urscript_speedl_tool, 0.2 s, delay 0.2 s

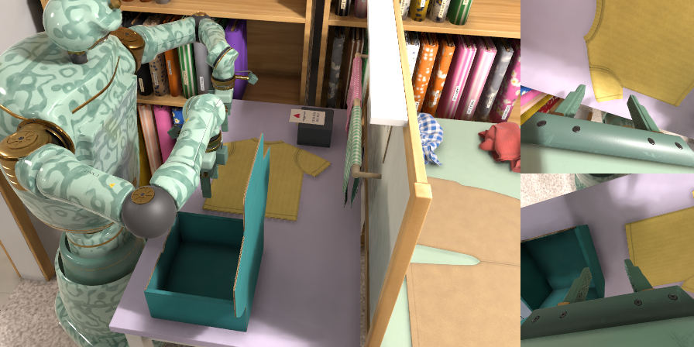R -121 772 834, 0 100 0, 17 0 99, 60. L -104 813 1167, 0 100 0, -2 0 -100, 76. Base. Camera 944, 0 66 75, 100 0 0

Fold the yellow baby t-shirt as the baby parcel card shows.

speedl(in_tool([0.033, 0.085, 0.076, 0.00, 0.00, 0.00]), a=5) # right
rq_move(134) # right
speedl(in_tool([-0.060, 0.006, 0.064, 0.02, -0.01, -0.22]), a=5) # left
rq_move(112) # left
set_base([0.000, 0.000, 0.00])
